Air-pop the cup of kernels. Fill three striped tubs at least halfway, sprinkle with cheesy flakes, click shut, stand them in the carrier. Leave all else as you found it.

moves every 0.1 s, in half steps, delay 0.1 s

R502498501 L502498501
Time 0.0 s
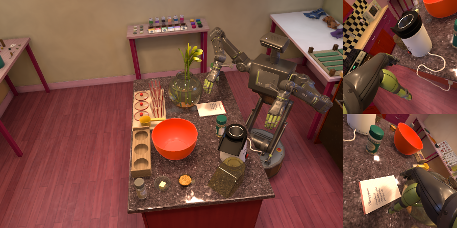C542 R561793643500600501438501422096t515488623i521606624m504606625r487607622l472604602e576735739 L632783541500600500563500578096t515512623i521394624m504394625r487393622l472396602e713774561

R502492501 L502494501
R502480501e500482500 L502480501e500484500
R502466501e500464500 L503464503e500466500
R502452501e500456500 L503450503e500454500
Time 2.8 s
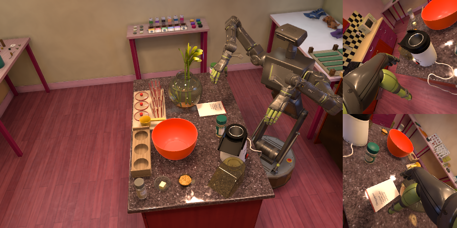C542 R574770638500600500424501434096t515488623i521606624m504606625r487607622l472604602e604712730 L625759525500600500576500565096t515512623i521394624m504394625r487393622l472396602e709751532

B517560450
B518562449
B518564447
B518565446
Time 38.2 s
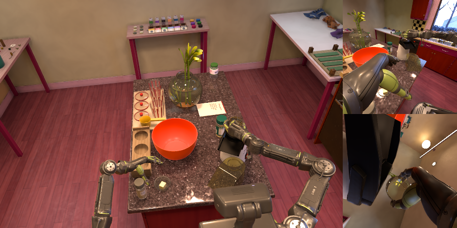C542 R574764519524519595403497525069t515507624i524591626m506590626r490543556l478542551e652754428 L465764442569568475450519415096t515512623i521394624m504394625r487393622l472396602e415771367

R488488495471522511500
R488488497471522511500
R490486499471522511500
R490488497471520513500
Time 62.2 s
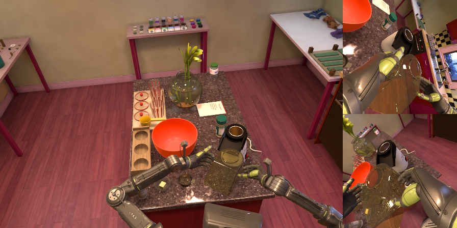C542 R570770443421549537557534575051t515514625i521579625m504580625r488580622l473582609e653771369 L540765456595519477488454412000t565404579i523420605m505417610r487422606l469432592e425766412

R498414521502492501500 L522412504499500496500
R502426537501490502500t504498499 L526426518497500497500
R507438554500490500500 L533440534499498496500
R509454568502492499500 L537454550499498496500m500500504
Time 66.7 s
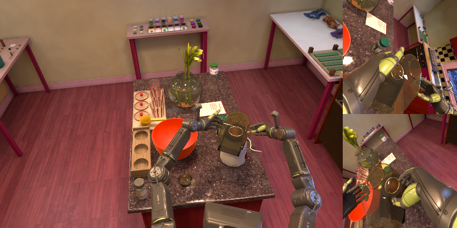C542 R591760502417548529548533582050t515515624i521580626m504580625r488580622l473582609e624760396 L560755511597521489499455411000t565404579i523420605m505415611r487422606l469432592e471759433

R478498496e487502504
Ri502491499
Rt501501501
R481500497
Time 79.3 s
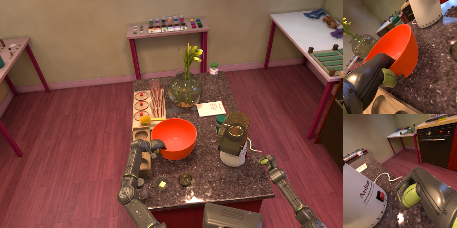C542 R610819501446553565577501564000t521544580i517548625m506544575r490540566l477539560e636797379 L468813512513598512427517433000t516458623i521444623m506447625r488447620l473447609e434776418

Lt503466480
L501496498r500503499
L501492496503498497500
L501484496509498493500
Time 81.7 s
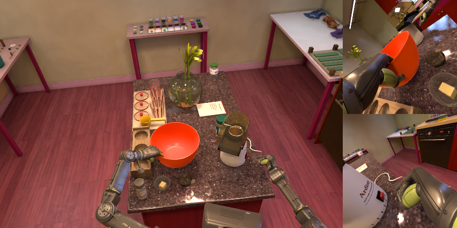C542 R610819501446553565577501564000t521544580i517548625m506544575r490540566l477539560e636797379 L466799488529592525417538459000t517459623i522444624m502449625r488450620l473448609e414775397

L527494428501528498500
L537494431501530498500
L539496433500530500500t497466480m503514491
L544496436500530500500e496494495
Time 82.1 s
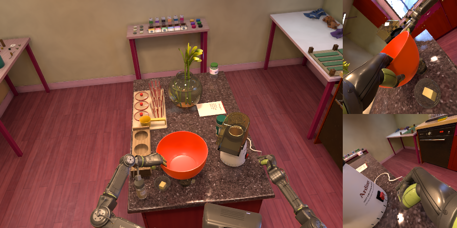C542 R610818501446553565577501564000t521544580i517548625m506544575r490540566l477539560e636797379 L473799472534592519410538477000t517458623i522444624m503449625r488450620l473448609e410773391

L547496439501528498500e498492499
L553494446501528498500
L557496451499528498500t496467481i498517492m503515491r501503499
L562498455499528498500
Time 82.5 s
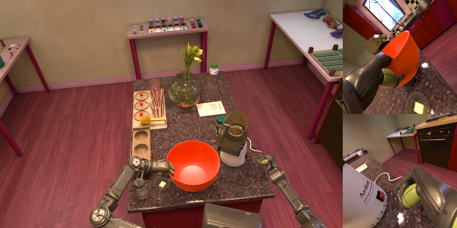C542 R610819501446553565577501564000t521544580i517548625m506544575r490540566l477539560e636797379 L483799460536592511407537497000t517458623i522444624m502449625r488449620l473448609e409772390

L563502459501526498500
L563510466501524498500m501514492
L563520472499524498500
L563530480499522496500
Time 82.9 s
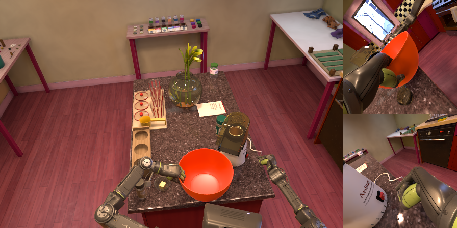C542 R610818501446553565577501564000t521544580i517548625m506544575r490540566l477539560e636797379 L496801452538593504408537515000t517458623i518445623m505449625r488450620l473449609e413775396

L561534489501518496500t496467481i502515493m499513493
L556528507501514498500
L549518526501510498500t495467481m498512493
L542508546i498514493m496510494l501501500
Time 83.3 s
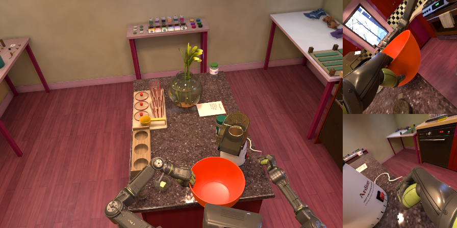C542 R610819501446554565577501564000t521544580i517548625m506544575r490540566l477539560e636797379 L509808451538592498411537527000t517459623i522445623m509449626r488449621l473447609e421782404

L535502559
L532498562m499513492r500504498l502502499
L531500558e558500544
L524504541
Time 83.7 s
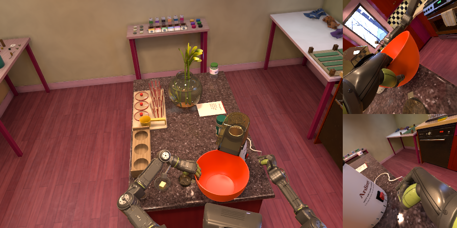C542 R610819501446554565577501564000t521544580i517548625m506544575r490540566l477539560e636797379 L517809464539592498412538528000t516459623i520445623m506448625r488449621l473448609e433786415

L515508525m498512493
L505508509
L500504500
hold
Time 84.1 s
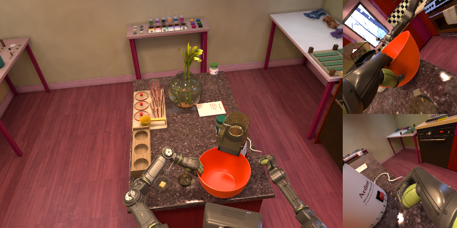C542 R610819501446553565577501564000t521544580i517548625m506544575r490540566l477539560e636797379 L519812470538592498412537528000t516459623i520445623m507448625r488449621l474448609e439786419

hold
hold
L501498498
L501504498
L499506498
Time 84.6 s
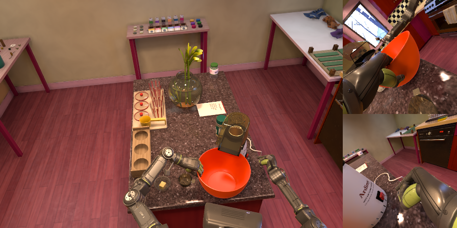C542 R610819501446553565577501564000t521544580i517548625m506544575r490540566l477539560e636797379 L520812470539592499412537528000t516459623i520445623m507448625r488449621l474448609e439786419

L499506496
L501508496
L501494498
Lt495468482m499513492r501504498l499500500
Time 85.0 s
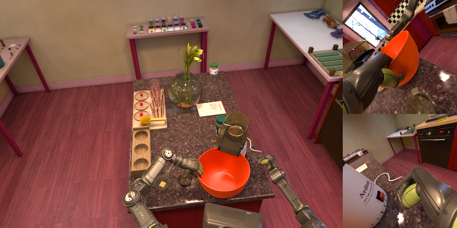C542 R610818501446553565577501564000t521544580i517548625m506544575r490540566l477539560e636797379 L519814470539592498412538528000t516458623i520445623m507448625r488450620l474448608e439787419

hold
hold
Lm504515491l501501500
hold
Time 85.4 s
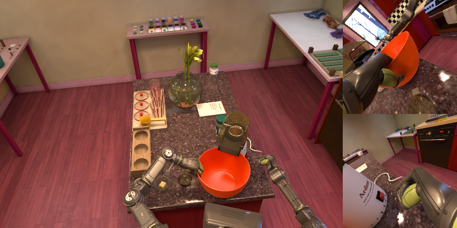C542 R610819501446553565577501564000t521544580i517548625m506544575r490540566l477539560e636797379 L519813470539592498412538528000t515459623i519445623m501449625r488450620l473448609e440787419

L499498496500500500500t497478490i501510496m503510494r500502499l500501500
Lt499495498i500502499m499503498r500501500l499500500
Lt500502500i500498500m498499500r500498500l499498500
Lt499503500i499497500m498497500r500496500l500495500
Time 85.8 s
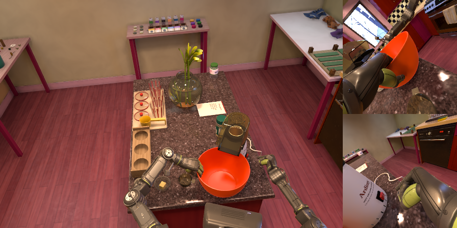C542 R610819501446553565577501564000t521544580i517548625m506544575r490540566l477539560e636797379 L519813470538592498411537528000t516460623i520444623m502448625r488450620l473449609e440787419

L501498498t499507500i500493500m498490500r499490500l500491500
Lt498518500i500480501m499481500r498480502l500481501
Li502477501m501485500r499484501
Lt500510501i502486501m501490500r500490501l499488500
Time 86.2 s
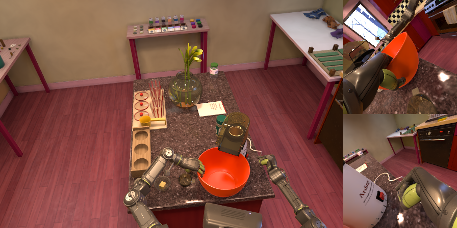C542 R610819501446553565577501564000t521544580i517548625m506544575r490540566l477539560e636797379 L519813470539592498412538528024t515472624i519430624m501434625r486435621l472434610e440787419

Li501501501m503497500r501496500l500495500
Li500508501r501498500
Ll501499500
Li500504500
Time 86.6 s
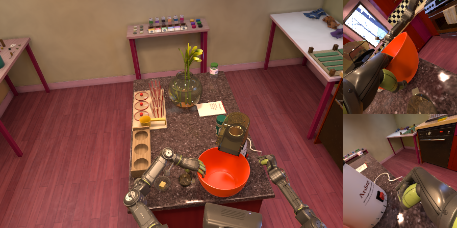C542 R610819501446553565577501564000t521544580i517548625m506544575r490540566l477539560e636797379 L519813470539592498412538528035t515478624i521426626m504429625r487429622l472426610e440787419

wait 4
L499498496
hold
L499498498
hold
hold
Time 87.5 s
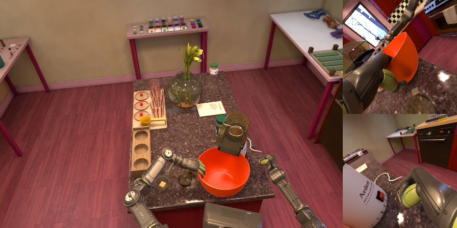C542 R610819501446553565577501564000t521544580i517548625m506544575r490540566l477539560e636797379 L519813470539592498412538528034t515478624i521429626m504429625r487428622l473426609e440787419

L497484497
L495468497
L491446498
L487428499
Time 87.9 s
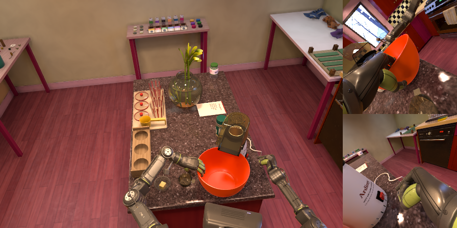C542 R610819501446553565577501564000t521544580i517548625m506544575r490540566l477539560e636797379 L518809470539592498412538528034t515478624i521429626m504429625r487428622l473426609e439786419

L485418498
L485420498
L489440499e503468510
L496462499
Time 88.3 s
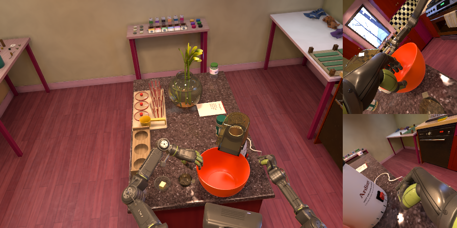C542 R610818501446553565577501564000t521544580i517548625m506544575r490540566l477539560e636797379 L515793470539592499412538528034t515478624i521429626m504429625r487428622l473426609e439780420

L499480498
hold
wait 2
Lt504498500i501496500m500499501
Lt527486498i502477499m500486503r500495501l500499500
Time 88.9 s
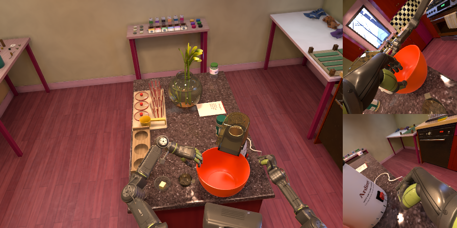C542 R610819501446553565577501564000t521544580i517548625m506544575r490540566l477539560e636797379 L515789470539592498412538528034t515478624i521429626m504429625r487428622l473426609e438777421

Lt547465486i503455492m500461502r499476502l497492499
Lt547447469i505439476m500441492r497456496l493479496
Lt522438457i504453474m501440479r496443483l490464486
Lt496449461r497456480l492465482
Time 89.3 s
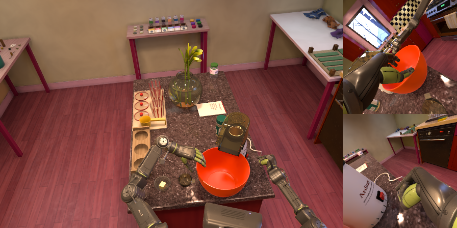C542 R610819501446553565577501564000t521544580i517548625m506544575r490540566l477539560e636797379 L515789470539592498412538528045t562447613i524384618m504391628r486405624l470417608e438777421

Lt485470478i501490490l495476483
Lt489489493i500499499m500496497
Lt496498500i499516511m500509506r500502501l499497497
Lt502503503i497542515m500532513r501520510l501508505
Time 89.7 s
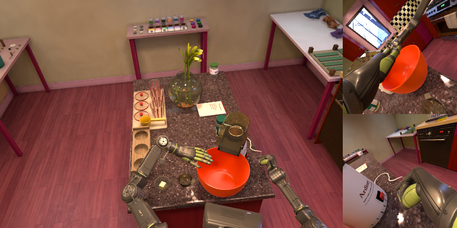C542 R610819501446553565577501564000t521544580i517548625m506544575r490540566l477539560e636797379 L515789470539592498412538528027t559398575i527358598m505353608r483361604l461382589e438777421

Lt506506504i497550506m500552507r503543510l504527510
Li498542495m500549496r503551500l506542505
Lt503503502i499521494m500529492r502539491l505536498
Lt502502501i500508497l503523493
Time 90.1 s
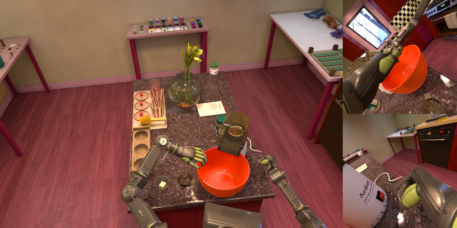C542 R610819501446553565577501564000t521544580i517548625m506544575r490540566l477539560e636797379 L515789470539592498412538528000t563402578i523411609m505404618r486403614l465408599e438777421

Li500503498m500504498
Lm500502498
L502494499498498499500i500501499
L504488505493494498500
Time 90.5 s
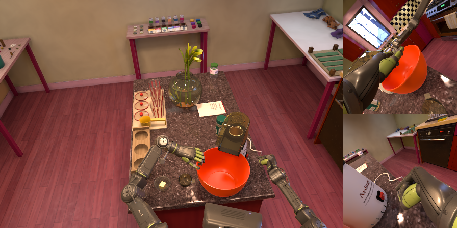C542 R610819501446553565577501564000t521544580i517548625m506544575r490540566l477539560e636797379 L515789470539592498412538528000t564404579i523420605m505416612r487422605l468431592e438777421

L508478512487488497500
L514468519481482497500
L518460526476478496500
L518458528474476495500
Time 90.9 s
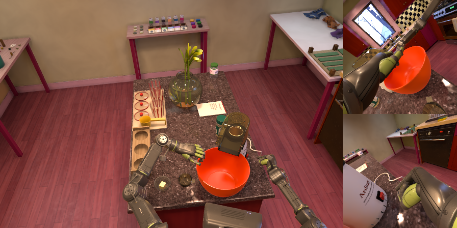C542 R610819501446553565577501564000t521544580i517548625m506544575r490540566l477539560e636797379 L516785473541591493410541516000t565404579i523420605m505416611r487422605l468431592e441775422

L518458528472474496500
L518458528472474496500
L518456528474474497500
L518458528474474497500
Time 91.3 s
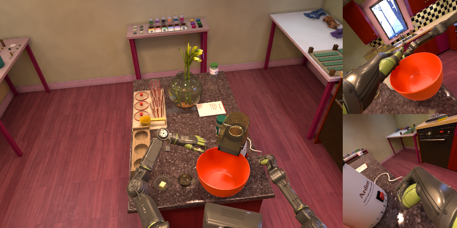C542 R610819501446553565577501564000t521544580i517548625m506544575r490540566l477539560e636797379 L521776480546587482411545490000t565404579i523420605m505416611r487422605l468431592e446772426

L518460528474474495500
L516466527474474495500
L516480527474474495500
L516496527474474495500
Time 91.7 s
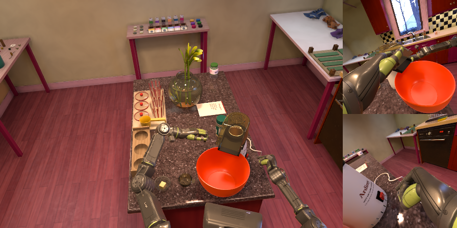C542 R610819501446553565577501564000t521544580i517548625m506544575r490540566l477539560e636797379 L525768486553581474417543464000t565404579i523420605m505416611r487422605l468431592e451767428

L518510526474474495500
L518518528474474495500
L518520526474474495500e510500506
L518520526472474496500e511502503
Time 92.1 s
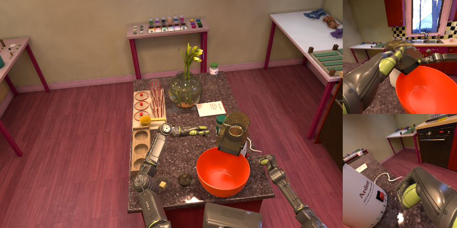C542 R610819501446553565577501564000t521544580i517548625m506544575r490540566l477539560e636797379 L529769493561573469428536441000t565404579i523420605m505416611r487422605l468431592e453768429

L516520527474474497500e516506506
L517522524474474497500e517506508
L517520524474474495500
L517520524474474495500
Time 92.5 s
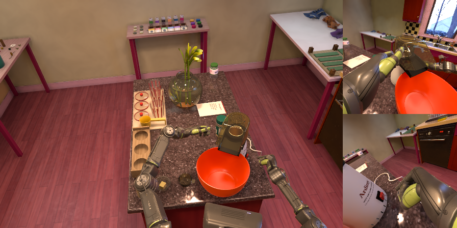C542 R610818501446553565577501564000t521544580i517548625m506544575r490540566l477539560e636797379 L533774499569564468442523422000t565404579i523420605m505416611r487422605l468431592e455769429

L518520526474474495500
L516520527472474496500
L517520524472476496500
L517520524474474497500
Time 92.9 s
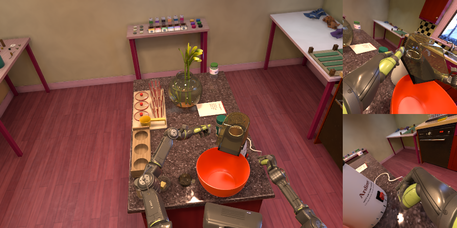C542 R610819501446553565577501564000t521544580i517548625m506544575r490540566l477539560e636797379 L537779506578555469459506409000t565404579i523420605m505416611r487422605l468431592e458770430

L517520524474474497500
L517520522474474495500
L517520524474474495500
L519518524472474496500
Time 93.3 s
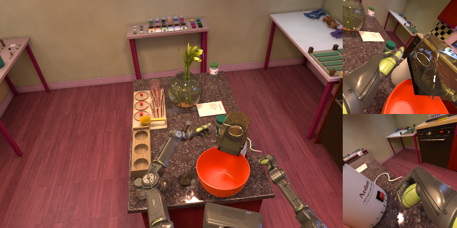C542 R610819501446553565577501564000t521544580i517548625m506544575r490540566l477539560e636797379 L541783512585546475478488403000t565404579i523420605m505416611r487422605l468431592e462770431

L517518524472474496500
L517518522474474497500
L519520522474474497500
L519520522472474496500
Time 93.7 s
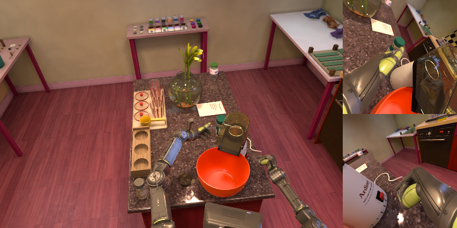C542 R610819501446553565577501564000t521544580i517548625m506544575r490540566l477539560e636797379 L545788518591539483495468405000t565404579i523420605m505416611r487422605l468431592e469769433

L518520520474476495500
L518520518476476496500
L522526511481480497500
L525530499487488499500
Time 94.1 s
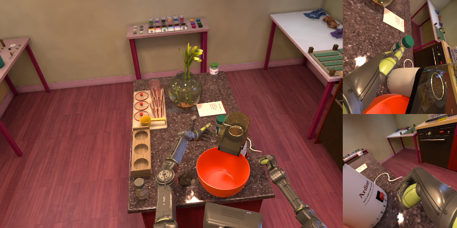C542 R611819501446553565577501564000t521544580i517548625m506544575r490540566l477539560e636797379 L550792525594533493511450414000t565404579i523420605m505416611r487422605l468431592e481768433

L526534489494494500500
L524534483
L520530482
L512522484
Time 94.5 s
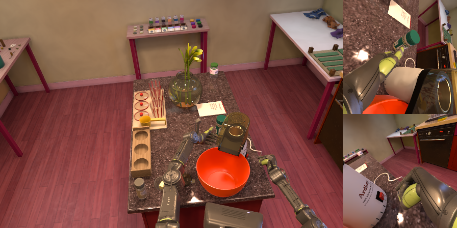C542 R611819501446553565577501564000t521544580i517548625m506544575r490540566l477539560e636797379 L556800525595532496516444418000t565404579i523420605m505416611r487422605l468431592e486771433

L507510488
hold
hold
hold
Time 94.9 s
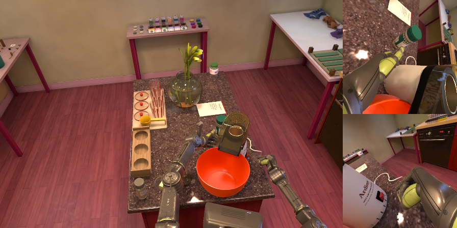C542 R611819501446553565577501564000t521544580i517548625m506544575r490540566l477539560e636797379 L558803523595532496516444418000t565404579i523420605m505416611r487422605l468431592e485773433

hold
hold
L498496492
L495496491
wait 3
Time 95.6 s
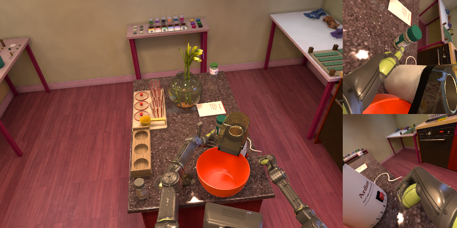C542 R611819501446553565577501564000t521544580i517548625m506544575r490540566l477539560e636797379 L557803523595532496516444418000t565404579i523420605m505416611r487422605l468431592e484773433

R481502505 L504496493
R461504515 L508496492
R452506520 L510498491
R457506518 L508498492e510494499
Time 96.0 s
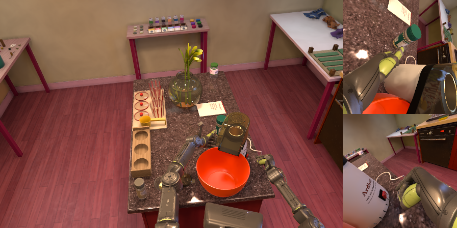C542 R607819503445553565577501564000t521544580i517548625m506544575r490540566l477539560e633798381 L559803522595532496516444418000t565404579i523420605m505416611r487422605l468431592e484773433

R466502512 L511498489
R477498507 L513494486
R482496503 L514494484
R484498500 L514496482
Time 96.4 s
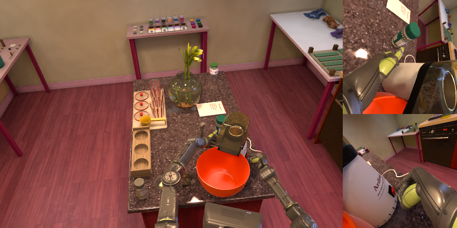C542 R599820506446553565577501564000t521544580i517548625m506544575r490540566l477539560e627799385 L561803521595532496516444418000t565404579i523420605m505416611r487422605l468431592e484772433

R482498501 L512496484
R478496502 L512496484
R474494503 L512496484
R472494504 L517498481
